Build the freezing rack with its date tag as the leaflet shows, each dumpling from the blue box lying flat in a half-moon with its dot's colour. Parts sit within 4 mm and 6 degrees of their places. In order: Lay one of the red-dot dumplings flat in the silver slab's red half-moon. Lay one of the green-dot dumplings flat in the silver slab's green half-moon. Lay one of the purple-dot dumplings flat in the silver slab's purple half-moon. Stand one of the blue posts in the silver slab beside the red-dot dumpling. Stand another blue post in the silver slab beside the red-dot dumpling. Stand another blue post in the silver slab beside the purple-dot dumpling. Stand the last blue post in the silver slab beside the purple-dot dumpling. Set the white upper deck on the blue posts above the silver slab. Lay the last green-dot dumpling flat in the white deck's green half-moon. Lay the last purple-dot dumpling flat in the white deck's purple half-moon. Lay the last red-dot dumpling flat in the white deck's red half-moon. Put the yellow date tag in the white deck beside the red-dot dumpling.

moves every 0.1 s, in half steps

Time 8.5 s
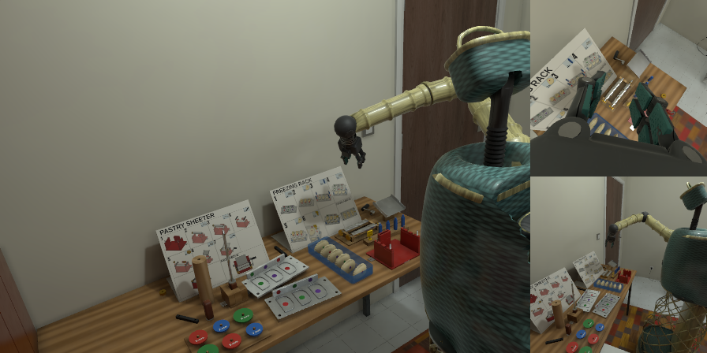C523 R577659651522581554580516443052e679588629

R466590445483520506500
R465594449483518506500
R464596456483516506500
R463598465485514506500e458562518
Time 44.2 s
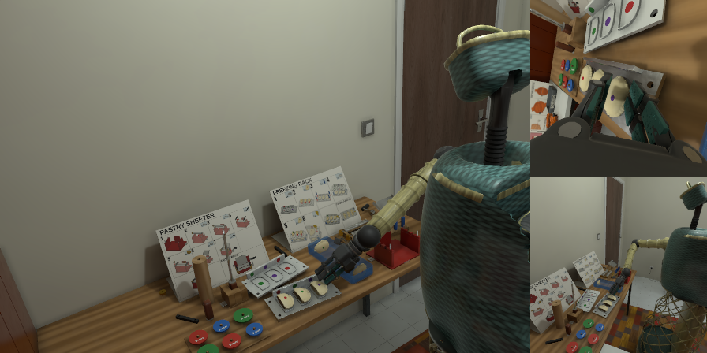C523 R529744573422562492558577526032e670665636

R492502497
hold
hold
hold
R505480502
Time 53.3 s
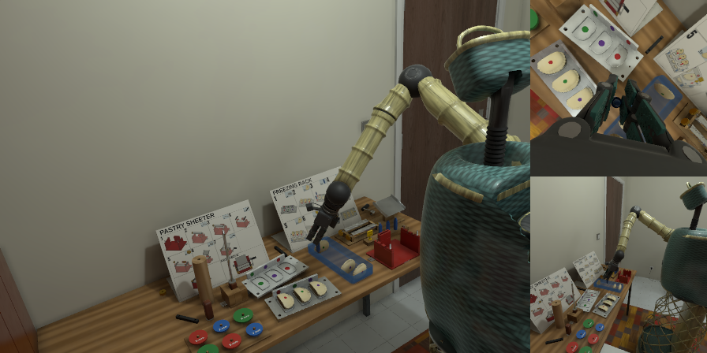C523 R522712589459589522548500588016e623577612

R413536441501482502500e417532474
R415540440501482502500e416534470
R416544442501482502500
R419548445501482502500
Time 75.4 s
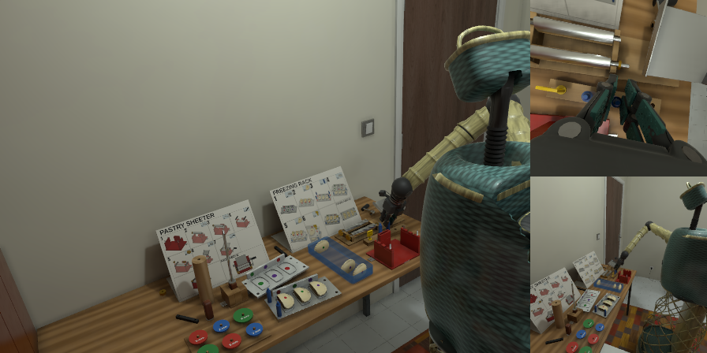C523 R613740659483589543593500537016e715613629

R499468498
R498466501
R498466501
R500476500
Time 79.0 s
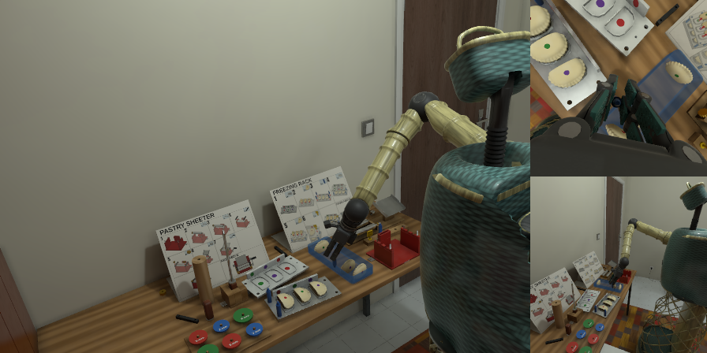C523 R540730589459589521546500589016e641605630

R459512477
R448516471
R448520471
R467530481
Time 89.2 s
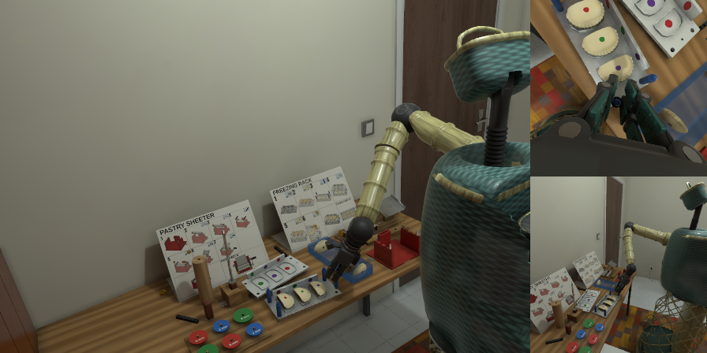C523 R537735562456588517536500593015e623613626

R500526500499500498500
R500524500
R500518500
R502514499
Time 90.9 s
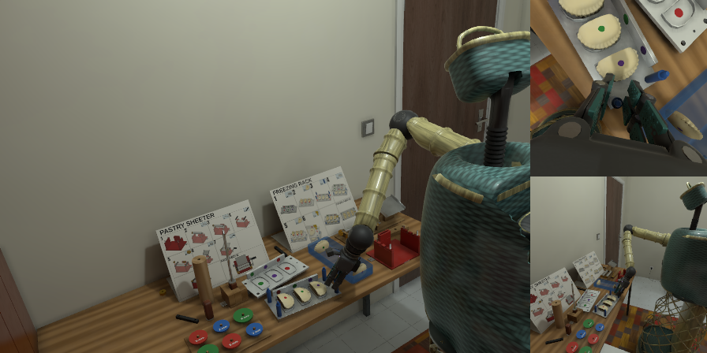C523 R537743562457589517536500593026e622620627

R500476500
R496448501
R477434507499492496500
R454438515496482491508
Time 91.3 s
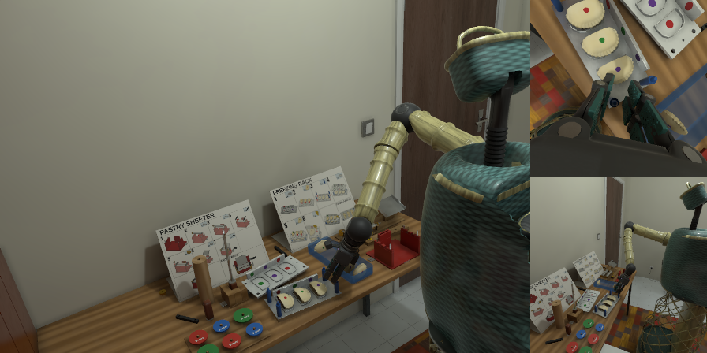C523 R535733563457589516534500594026e623610625

R430452529497474486500
R417470540496470484500
R419480546497470486500
R424486548498470488500e467470470
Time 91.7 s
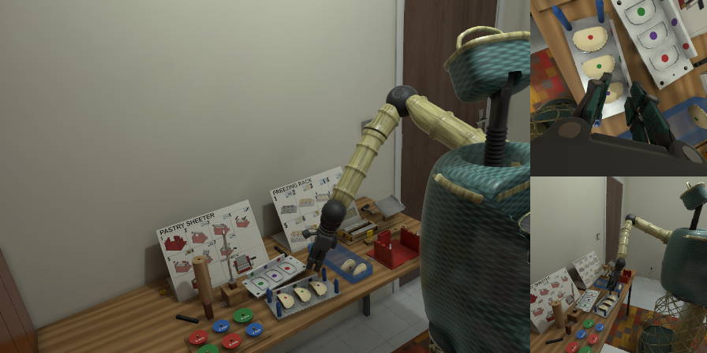C523 R519726571465593506514499599034e615593615

R429492551498470488500e477508492
R433500554499470485500e484542508
R431508554501468485500
R431514554502468484500
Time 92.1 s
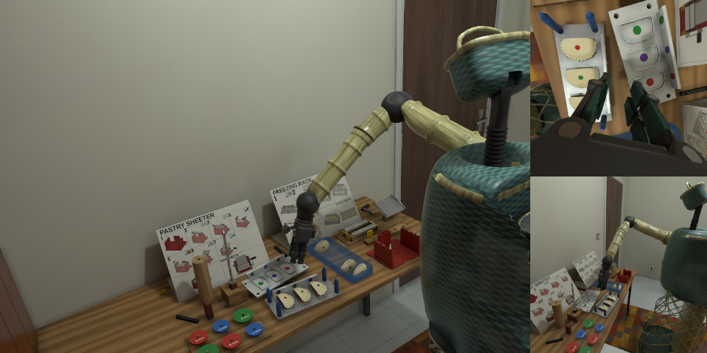C523 R503725583475597498491500600034e610601616

R431516554503466486500
R432520552503466486500
R434526551505466485500
R435530548508466486500
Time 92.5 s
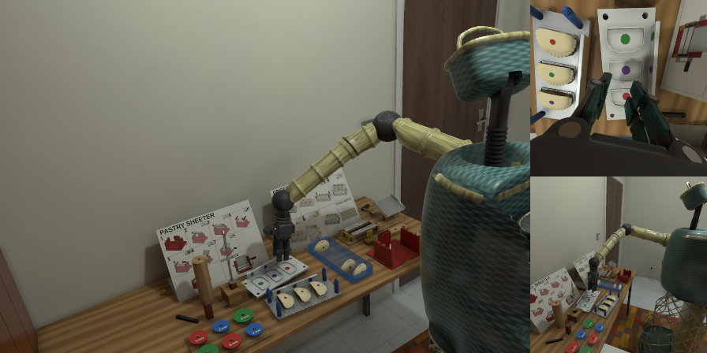C523 R488729594487599495466501594034e600618615

R436532546508468488500
R439534543510468488500
R448530537509470490500
R461524526508478493500
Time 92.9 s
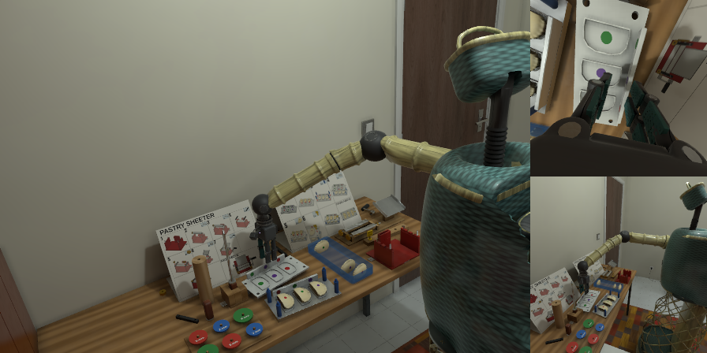C523 R475735604498600497444501583034e587632606

R477516517507486495500
hold
R498502501
hold
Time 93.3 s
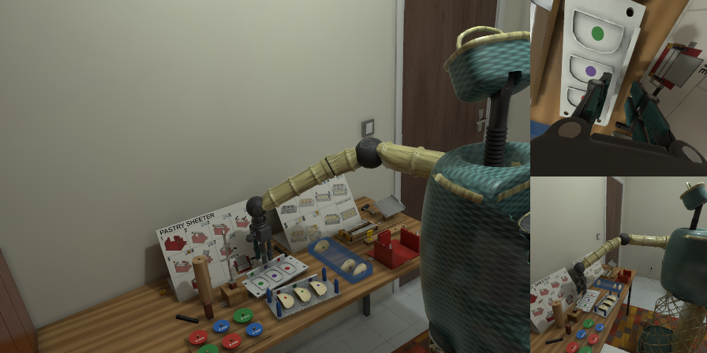C523 R472737606500600500439500579034e583635602

R500502500
R501512502500500500492
R503528503
R504540505500502500500
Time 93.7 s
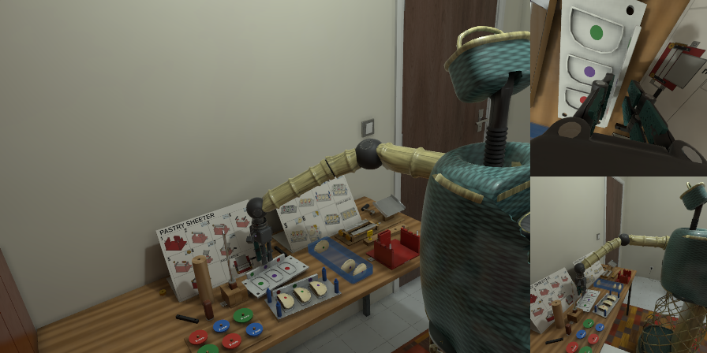C523 R472740606500600500439500579026e583637602

R501544504
R500540500
R501532497
R500518500
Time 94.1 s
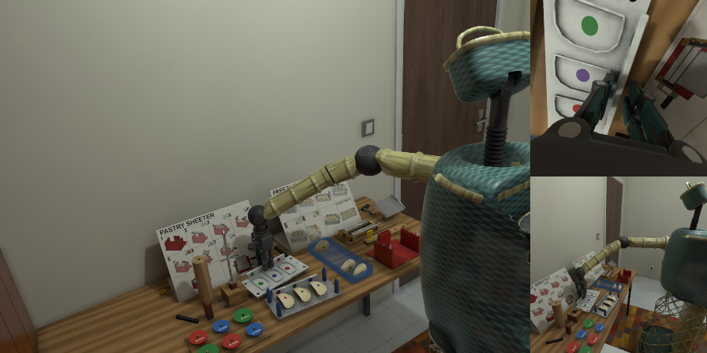C523 R472748607500600500440500580026e582643601

hold
hold
R499508498502500499474
hold
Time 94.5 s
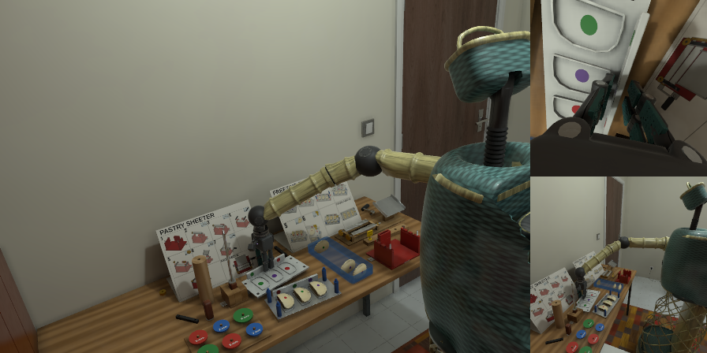C523 R472748607500600500440500580025e582643601

hold
hold
R500504500
R500496500
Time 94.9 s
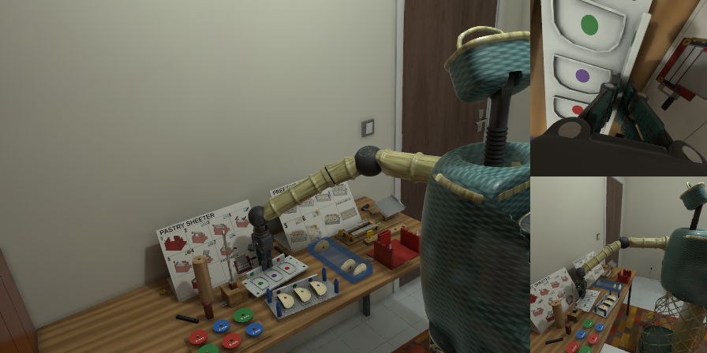C523 R472748607500600500440500580009e582643601

R500484500
R500468500
R502460499
R499458498e505464502
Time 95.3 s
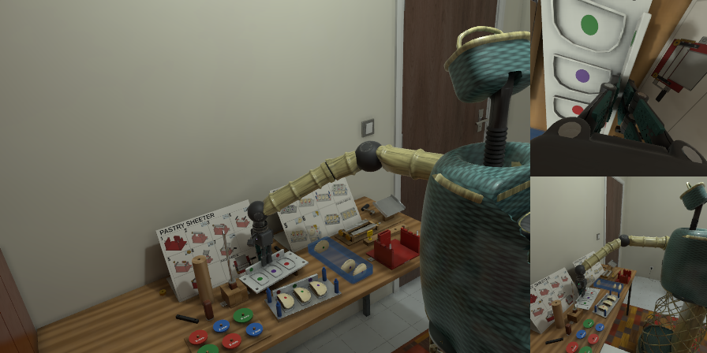C523 R472741607500600501440499580009e583639602

R500464500
R500478500
hold
hold
hold
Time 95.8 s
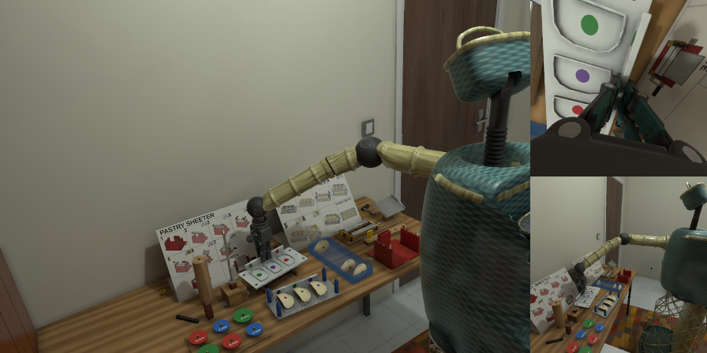C523 R472738607500600501440499580009e583635602

R509476495498506501500
R518448487498512501500
R530426473500516500500
R539424455499514498500
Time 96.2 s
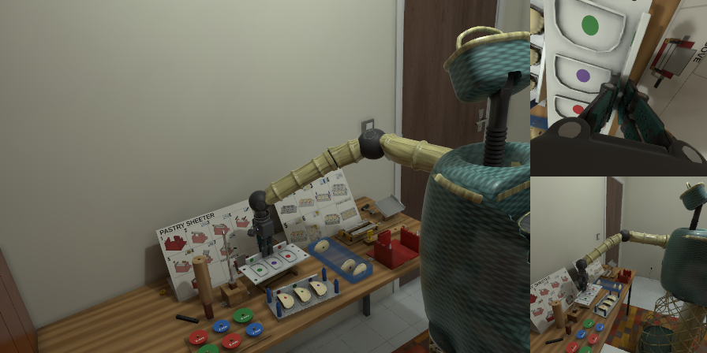C523 R476728603499600501446499584009e587625606

R540436436499510498500
R539458417499508496500
R537482407499508496500e507444491
R532500400497506499500
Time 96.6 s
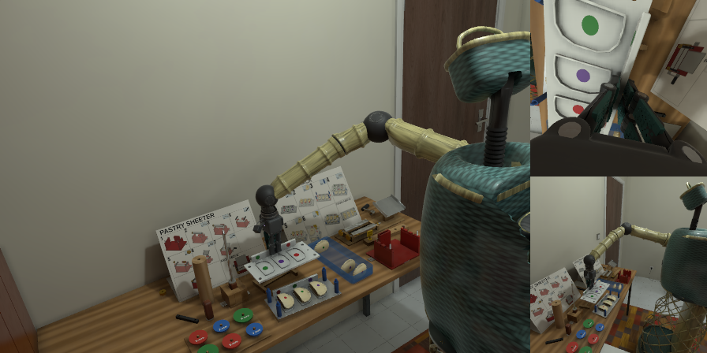C523 R485718587500600501453499588009e591611606

R530514399497506499500
R526524400499506498500
R521532404499506498500
R521536409497506499500
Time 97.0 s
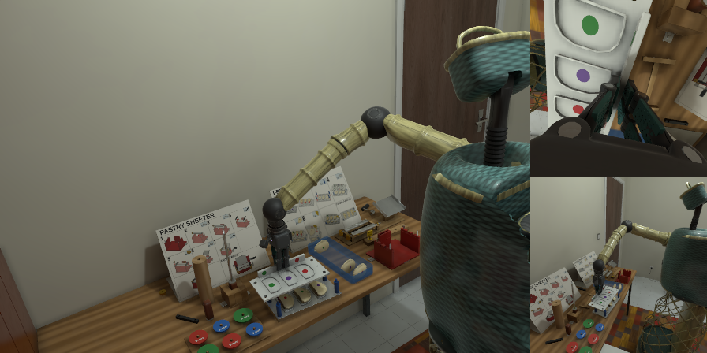C523 R490723565500600501457499590009e588607602

R517530427497506499500
R512522448
R505512474500502500500
hold
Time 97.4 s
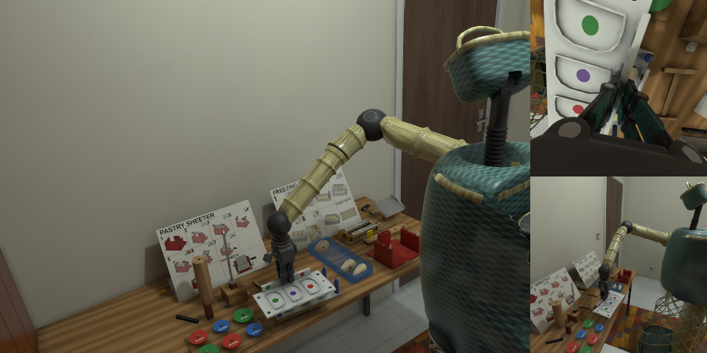C523 R493728553501600501460499592009e584607598

hold
hold
R510502522497500499500
R520504548
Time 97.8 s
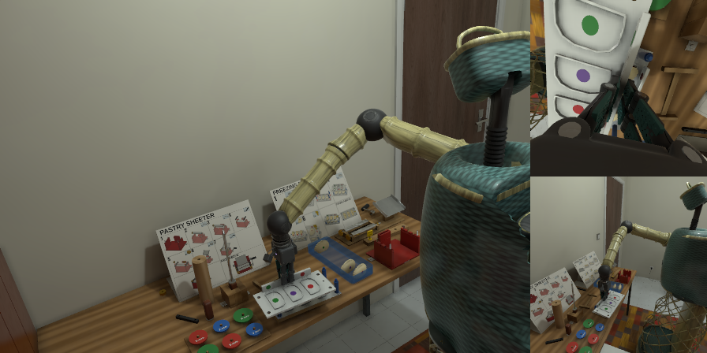C523 R494728555501600501460499592009e585608599

R527504565496500500500e539496534
R528506567e539500534
R526508561497500499500
R522514552
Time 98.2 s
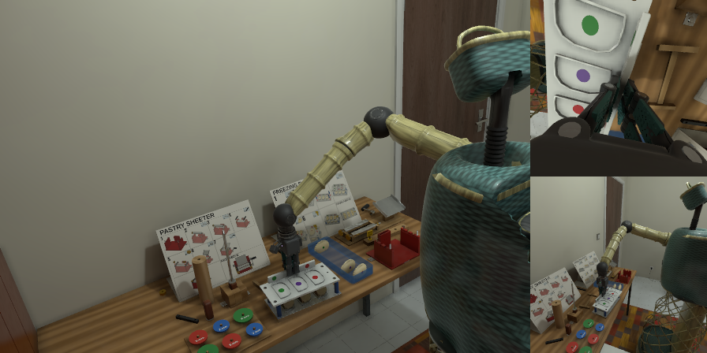C523 R499730569501600499460502592009e593609607

R512518532499500498500
R504520509
R499518498
R499516496
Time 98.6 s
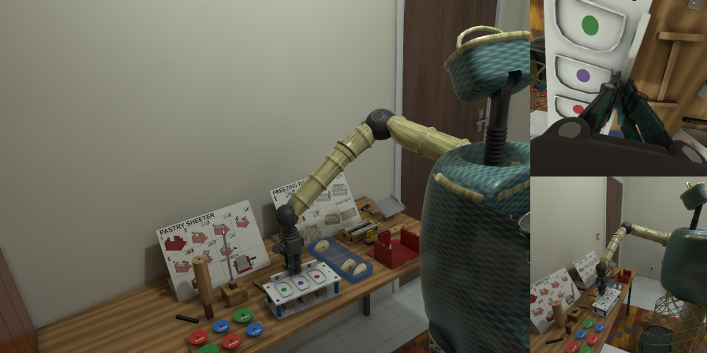C523 R501734573502600499460502592009e594611609

R500516500
R503516501
R502510499
hold
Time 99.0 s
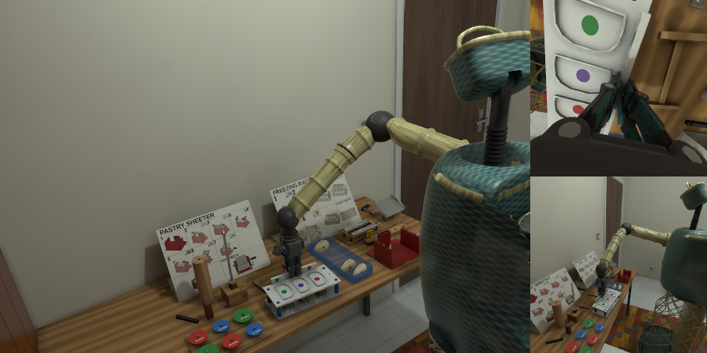C523 R501736573501600498460502592009e594613609

hold
hold
R502508499500500500517
hold
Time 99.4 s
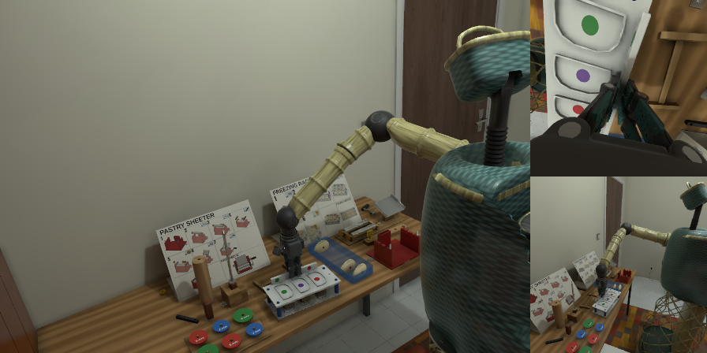C523 R501736573501600499460502592009e594613609

hold
hold
hold
hold
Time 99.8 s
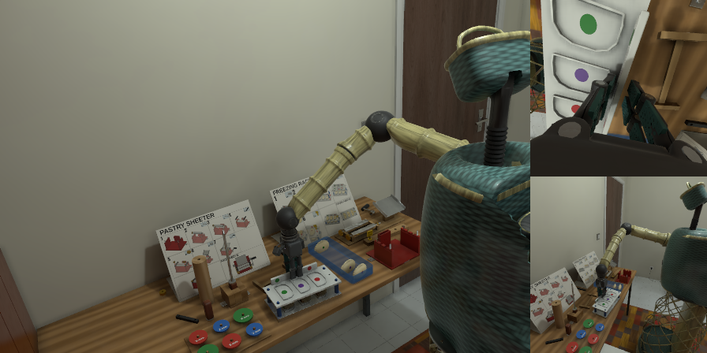C523 R501736573501600498460502592025e594613609

R501478497
R503450503
R513434527501496502500
R525438553498494505506
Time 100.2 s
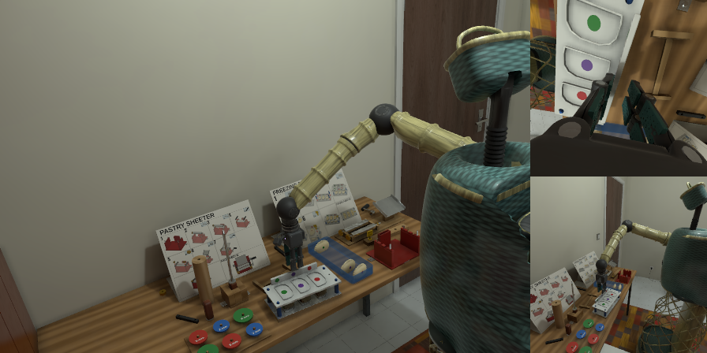C523 R503725577500600499458501591026e598607611

R536456578496494506500
R547476594495494508500
R546490598495494508500
R548502597497494508500e583510543
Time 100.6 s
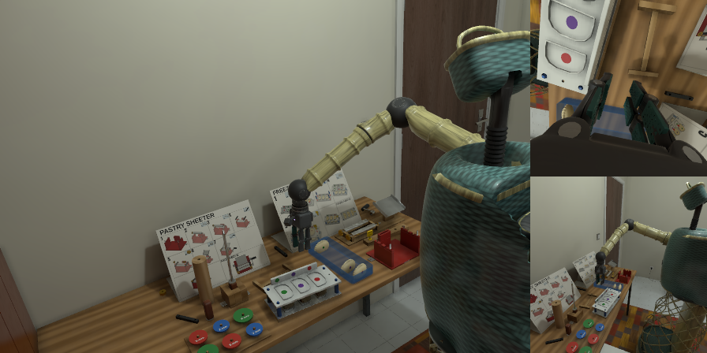C523 R512720597494600495454502589032e617606621

R547514595497492510500e582516539
R547522595495492510500e582528539
R548532593495492508500
R548540591495492508500
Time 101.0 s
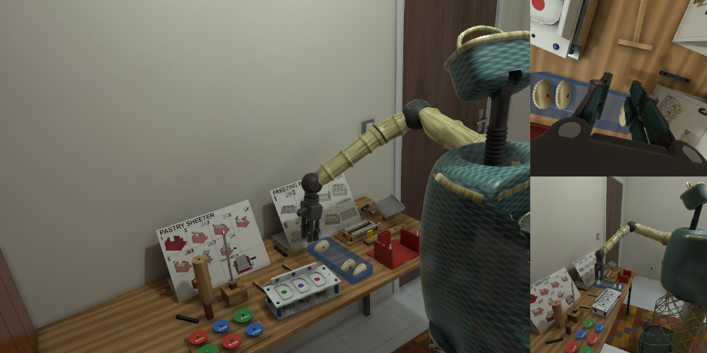C523 R523725618487599491448501586032e634612630

R543550584495494510500
R541552579495494510500
R534546562497494508500
R525534542498496505500
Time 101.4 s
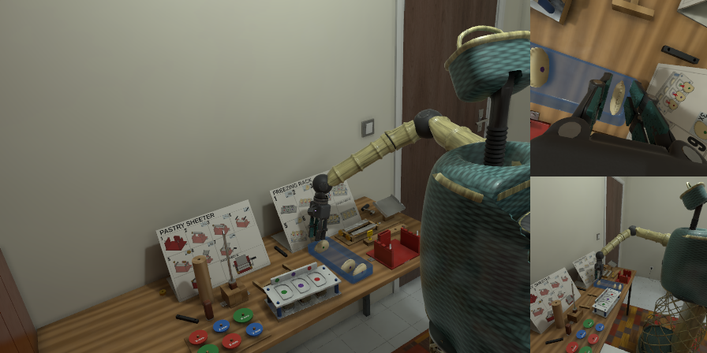C523 R530734633481597487445501583032e648624636

R510518522500498504500
hold
hold
hold
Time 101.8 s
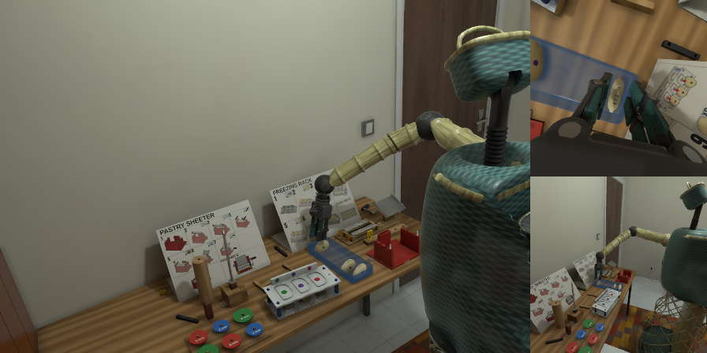C523 R532736636480597486444500583032e650627636

R500522500
R498540501499502498500
R498544501
R500536500
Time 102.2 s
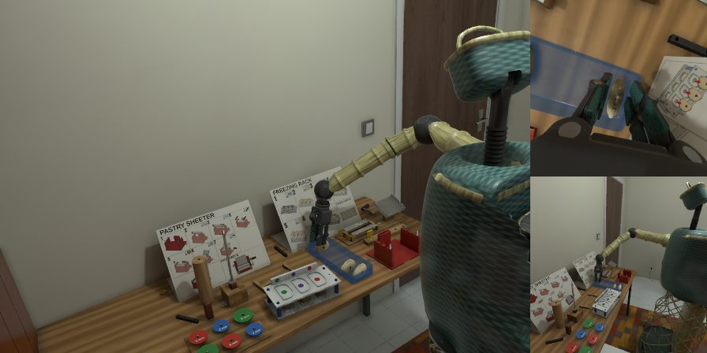C523 R531744636480597486445501583032e648631636

R502528499
R502522499
R500514500
hold
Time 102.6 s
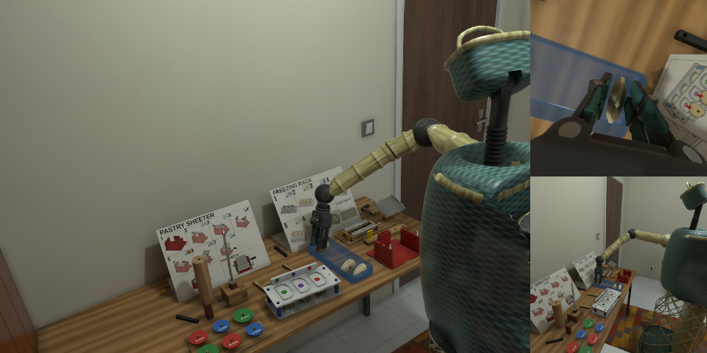C523 R532747636480597486445501583032e647633636

hold
R500500500503500501489
hold
R500502500500500500500
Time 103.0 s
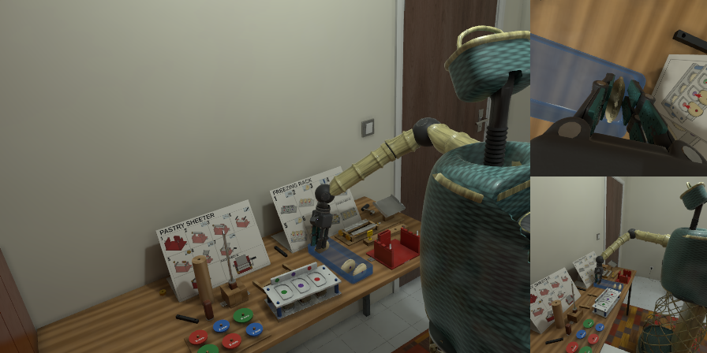C523 R532747636480597487444500583023e647633636

hold
hold
hold
R500500500
R498490501
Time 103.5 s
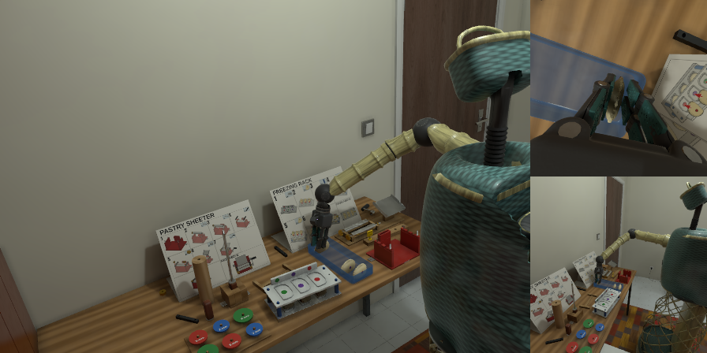C523 R532747636480597487444500583022e647633636

R496474501
R498458501
R500448500
R500446500
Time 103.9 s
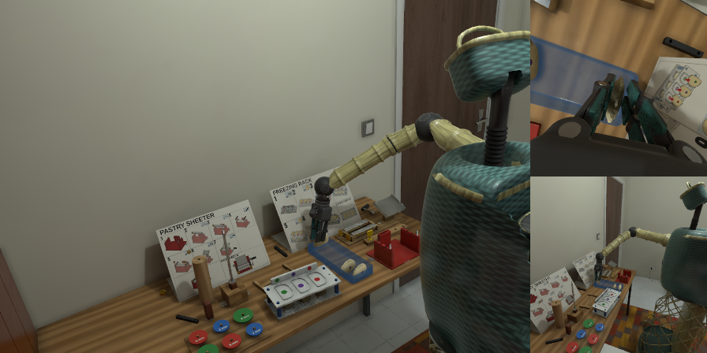C523 R531739637480597487445500583022e649628636

R500452500
R499474498
R497492499
hold
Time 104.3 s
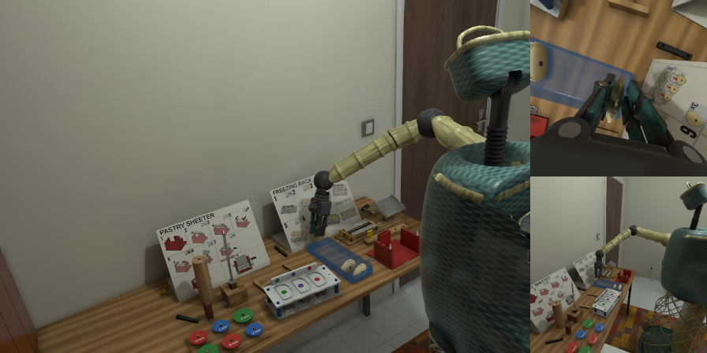C523 R531732637480597487444500583022e651624636

R500502500
R499500498500498500500
R491490486503492503500
R482478475507484506500
